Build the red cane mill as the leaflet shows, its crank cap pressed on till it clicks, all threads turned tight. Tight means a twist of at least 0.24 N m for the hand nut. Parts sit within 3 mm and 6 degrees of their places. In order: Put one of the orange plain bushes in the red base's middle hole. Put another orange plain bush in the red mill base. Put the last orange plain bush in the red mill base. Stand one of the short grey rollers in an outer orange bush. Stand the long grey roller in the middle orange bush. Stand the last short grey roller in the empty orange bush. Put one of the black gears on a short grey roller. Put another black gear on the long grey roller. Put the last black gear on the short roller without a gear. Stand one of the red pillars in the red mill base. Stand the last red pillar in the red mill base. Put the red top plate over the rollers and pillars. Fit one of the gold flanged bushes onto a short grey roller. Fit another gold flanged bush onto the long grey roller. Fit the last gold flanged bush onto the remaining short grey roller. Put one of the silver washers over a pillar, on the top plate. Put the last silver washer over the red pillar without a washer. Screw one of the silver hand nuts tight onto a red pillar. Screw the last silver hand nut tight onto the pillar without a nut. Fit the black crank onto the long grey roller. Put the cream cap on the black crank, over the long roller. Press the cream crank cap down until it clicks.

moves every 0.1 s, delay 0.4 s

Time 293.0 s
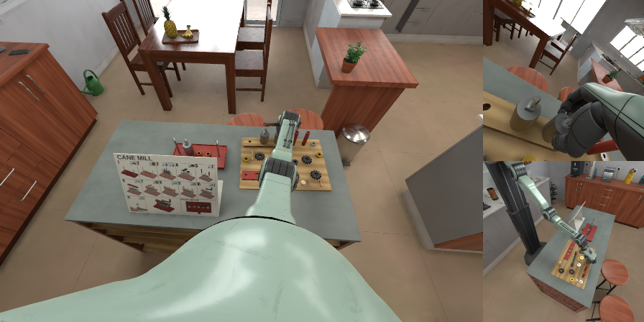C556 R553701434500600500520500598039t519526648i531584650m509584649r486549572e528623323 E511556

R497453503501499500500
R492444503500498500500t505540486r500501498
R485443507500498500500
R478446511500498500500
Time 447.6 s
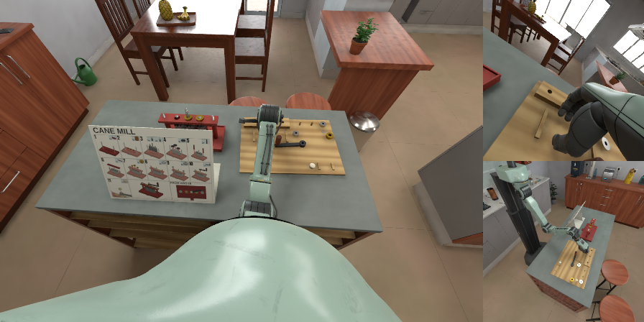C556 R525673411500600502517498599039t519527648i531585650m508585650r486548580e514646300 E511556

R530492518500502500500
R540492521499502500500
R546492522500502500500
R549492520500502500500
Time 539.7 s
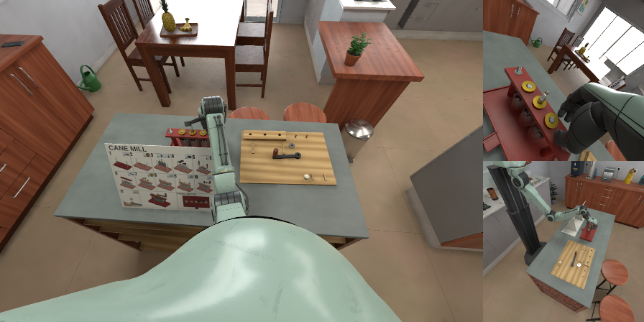C556 R463669409500600500466500594029t519535648i531582650m508583650r487548579e494643304 E511556

hold
hold
hold
Rt500503500i500497500m500498500
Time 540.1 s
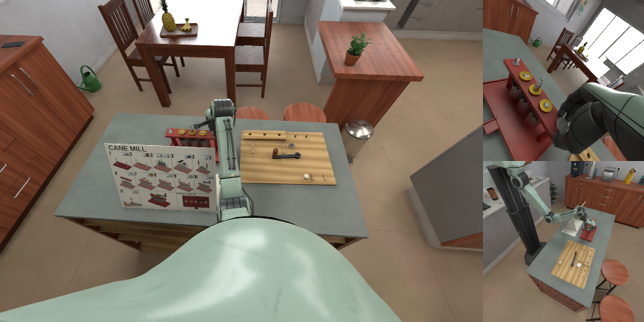C556 R470669408500600500466500594033t519530649i531583650m508583650r487548579e497644302 E511556

Rt500506500i500494500m500495500
Ri500494500
Rt500501500i500494500m500495500
Ri500499500m500495500
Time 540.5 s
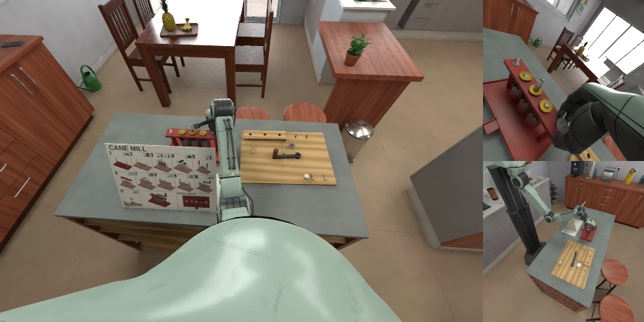C556 R470669408500600500466500594033t519530649i531582650m508583650r487548579e497644303 E511556

Rt501511497i499495498m500496498
Rt503527492i498488496m499490496r500501497
Rt505540484i497482493m499484492r500500496
R500500500500503500500t505541483i497480493m499483492
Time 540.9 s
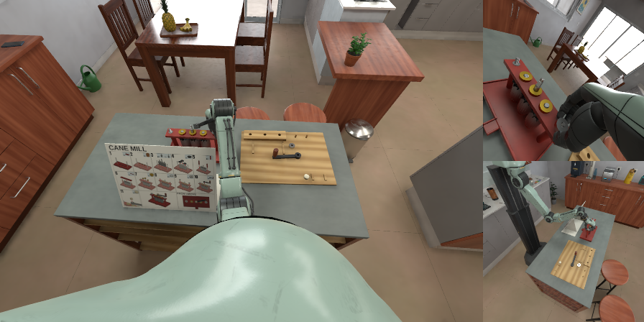C556 R470669408500600500466500594026t519533649i531577651m508578650r487548579e497644303 E511556

R500500501500517500500m499482492r500500497
R500499501500530500500r500500497
R500499501500531499500r500500497
R500499501500528499500r500501497
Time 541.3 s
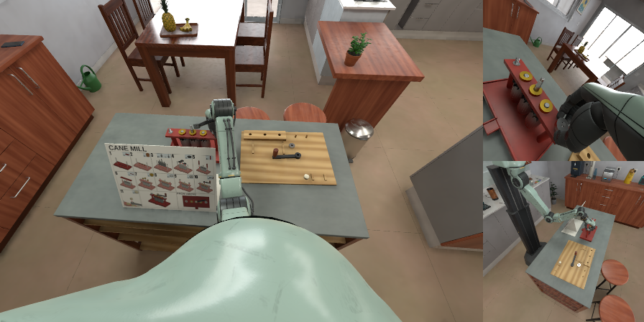C556 R470669408500600500466500594021t519536648i530576650m508576649r487549576e497644302 E511556

R501499501500527500500t509539484r500501497
R502499500500527500500
R502499500500527499500t511540483r500501497
R501499500500527499500
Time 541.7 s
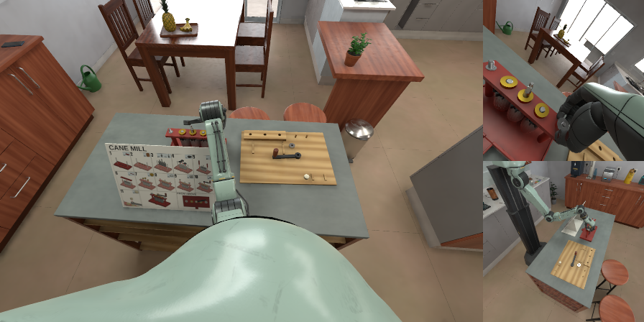C556 R470669408500600499506501600021t516536648i531575650m507577649r487549573e492645301 E511556

R502499500500527499500
R502499500500525500500t516539484m500481491r500502499
R502499499499516500500
R500499500499507500500t519539484i496481493m500483492
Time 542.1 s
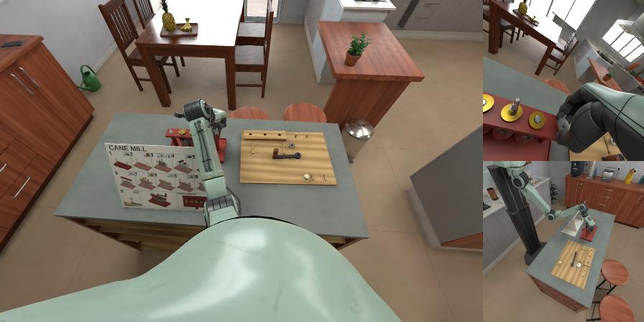C556 R470669408500600500545500589020t512536648i531574650m507577650r487550569e486642303 E511556

hold
Rt520540483i496480492
hold
Rt521540483
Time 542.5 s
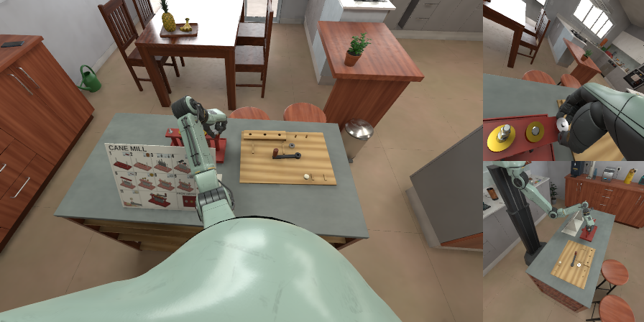C556 R470669408500600500568500573019t510537648i531574650m507575649r487552567e482638306 E511556

hold
Rt522540483
R500499500500506500500
R500499500500513500500t522541482i496479492
R500499500500517500500
R500499500499518499500
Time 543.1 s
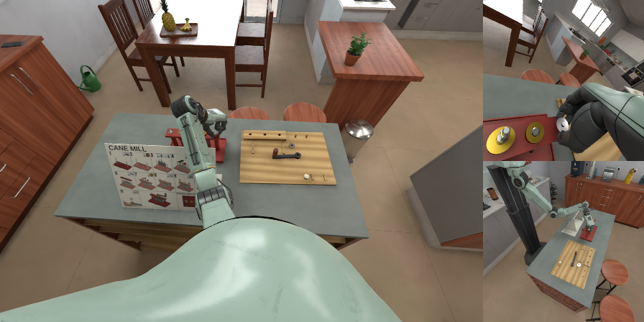C556 R470669408500600500569500573020t511536648i531575650m508575649r487552567e482638307 E511556

R501499500499514499500
R501499500500508500500t517541482
hold
R501499500500502500500
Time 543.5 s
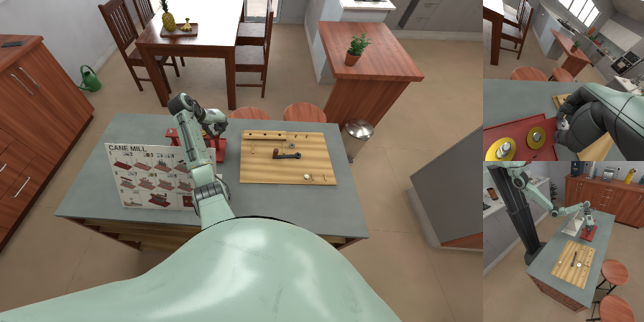C556 R470669408500600500581500559021t517536648i532575650m508577649r487552567e480636309 E511556

hold
hold
Rt513530489i496485494m499486494
Rt504509498i499496499m500496499
Rt500499500i500501500m501500500
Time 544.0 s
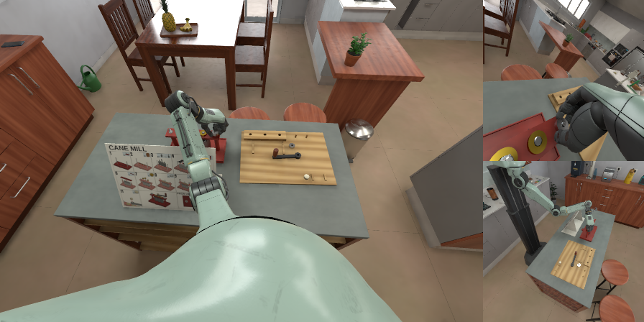C556 R470669408500600500586500552021t517536649i532575650m508577649r487552567e478633312 E511556

R501500499m500501500
Rt501500500i500501500
Ri500501500m500501500
R500500500t502498500i500503500m500503500
Rt503494500i499507500m500507500r500498504
Rt503494500i499507500m500506500r500499506
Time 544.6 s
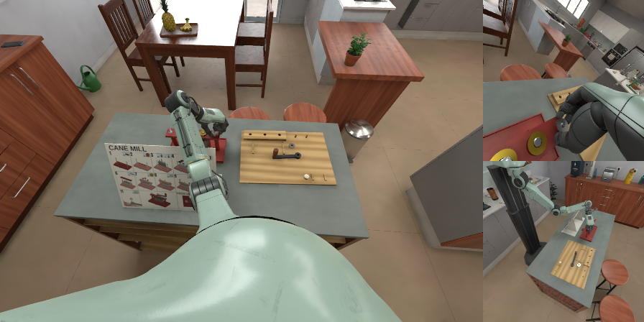C556 R470669408500600500586500551026t516533649i532576650m508578650r487552567e478632312 E511556

Rt502497500i499504500m501503500r500499506
Rt501501500m501500500r500499506
Rm500499500r500498505
Ri500499500m500499500r500498505
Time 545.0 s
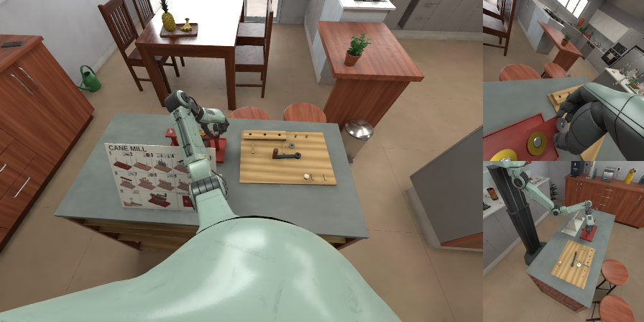C556 R470669408500600500586500550037t519528649i531583650m507584650r487551571e478632312 E511556

hold
hold
R500494500t500498500i500502500m500502500
R501488500t500497500i500503500m500503500
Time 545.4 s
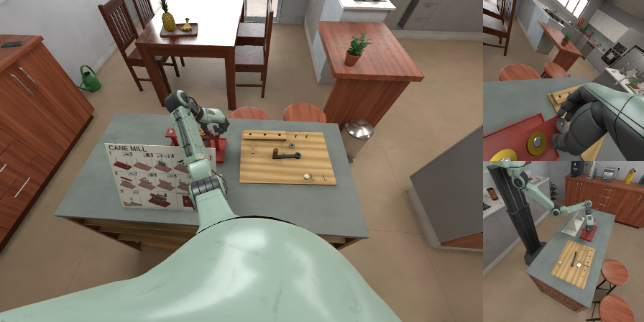C556 R470669408500600500586500550037t519528649i531584650m508584650r487549578e478632312 E511556

R506484500
R513484500500499500500
R526489502500497500500
R539497503500494500500
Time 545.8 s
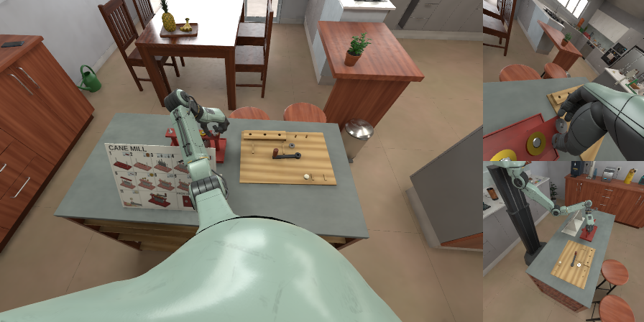C556 R470667408500600500586500550040t519527649i531585650m508586650r487548580e478632312 E511556

R548504503500493500500
R551507503500493500500
R551510503500492500500
R550511503500492500500
